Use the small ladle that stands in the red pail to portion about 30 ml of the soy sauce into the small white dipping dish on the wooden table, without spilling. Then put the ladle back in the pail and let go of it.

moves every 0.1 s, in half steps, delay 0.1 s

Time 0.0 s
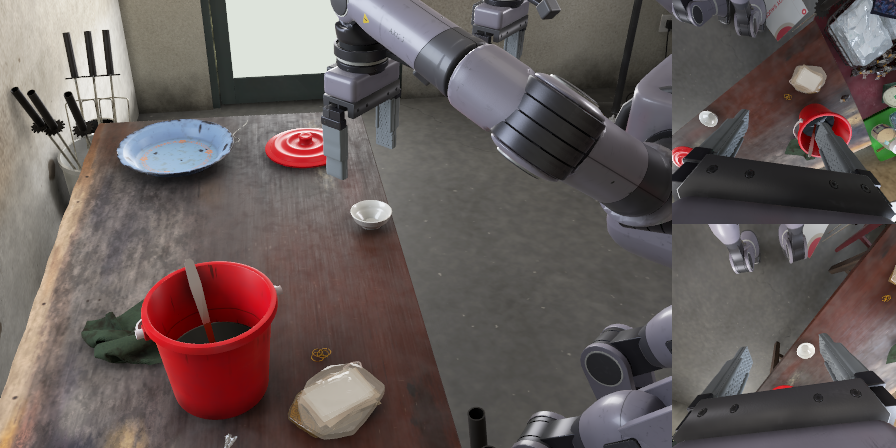C534 R564627543499600500436499423094e627585578 L506621467499600500436500423094e549583410

hold
R502500503 L496504500504498502500
R504500507 L489508502509496506500
R510500513 L477518505521490515500
R516500518 L463530509534484524496
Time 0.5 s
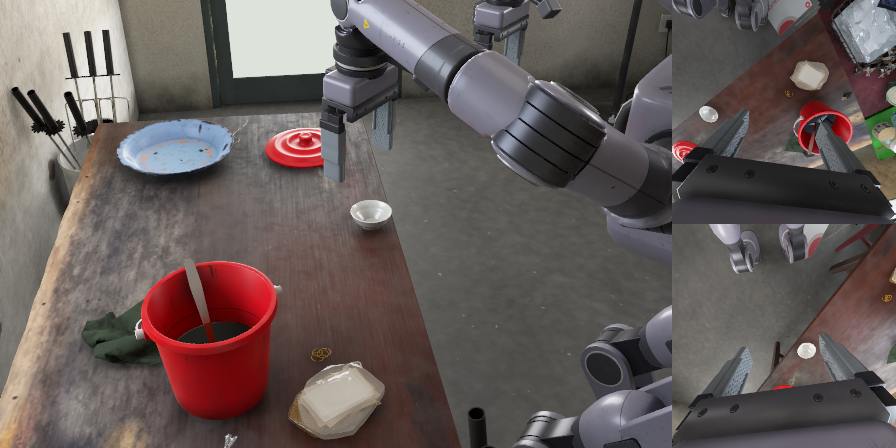C534 R565627544499600500436499423094e627585578 L505623467496600505438501422094e549584409

R520500525 L451542509542478530500
R526500531 L441546511548474536500
R528500534 L439546512548474536500
R527500532 L443542514541478531500
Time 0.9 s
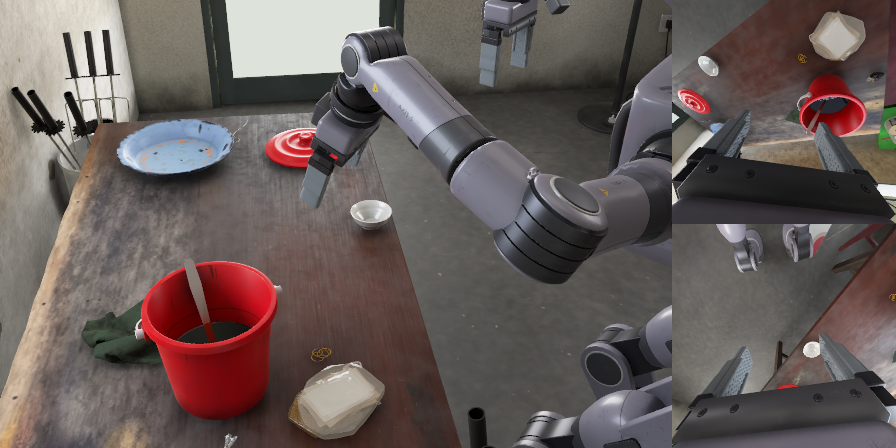C534 R570627550499600500436499423094e632585584 L493632469470589534450515415090e549602396

R527500532 L445540513534478528494
R530500538 L431548514533472534500e495660515
R535500544 L414560513532464539496
R537500548 L411562513519462538500
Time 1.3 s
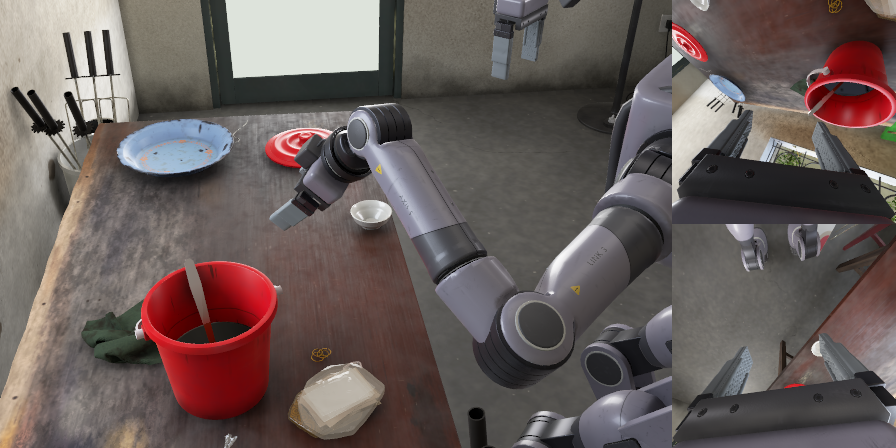C534 R578627559499600500436499423094e641585593 L477643473439564547463530412080e547642395

R535500542e541500528 L420556515502464534500e488548531
R534500540 L427552515489464528497e473564559
R533500541 L431550517474464523500e462576594
R534500543 L438542517459462518497e457560609
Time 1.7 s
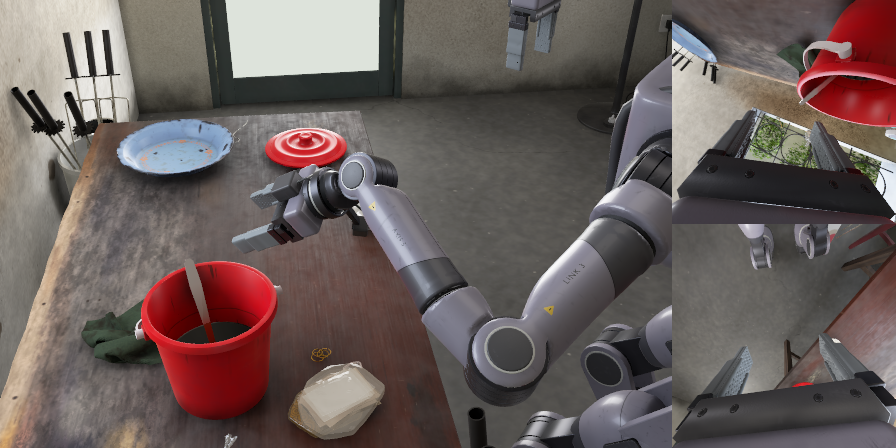C534 R585627568499600500436499423094e650586599 L461654477417550525482518403077e542656407

R535500544 L448534518451462516500
R536500543 L455526514445462513500
R533500541 L462520512440462514500
R529500536 L470512512437462513496
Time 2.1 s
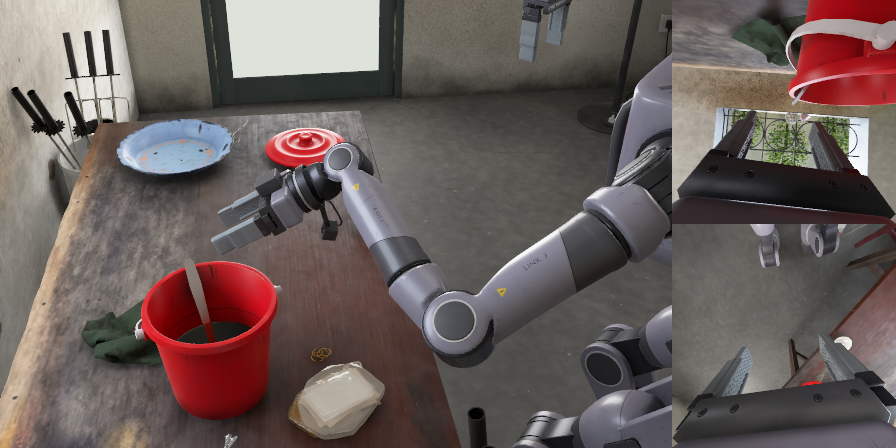C534 R592627576499600500436499423094e656587603 L451659480411543488506485401074e536661426

R526500531 L476508510440466514500
R521500527 L480502510445468513500
R514498519 L488500507455476511500
R509500511 L494498506469486507500
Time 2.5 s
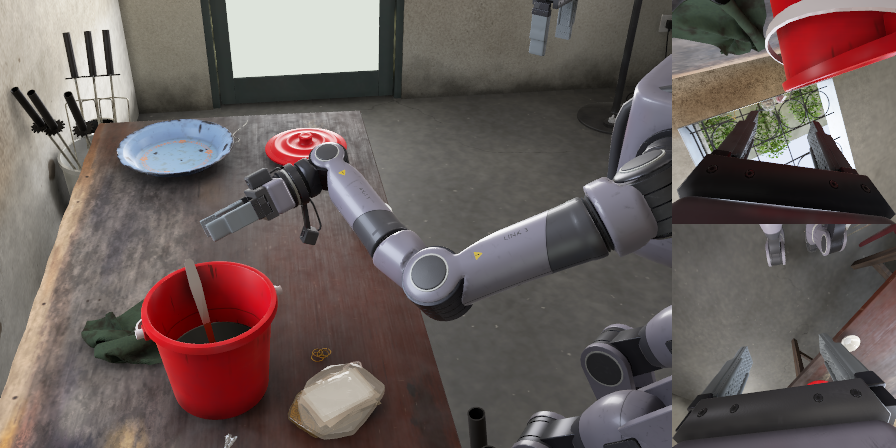C534 R598627583499600500436499423094e664590607 L446660484415519450534447422070e532660451

R505500504 L497500499485492502500
hold
L499500498500500500500
hold
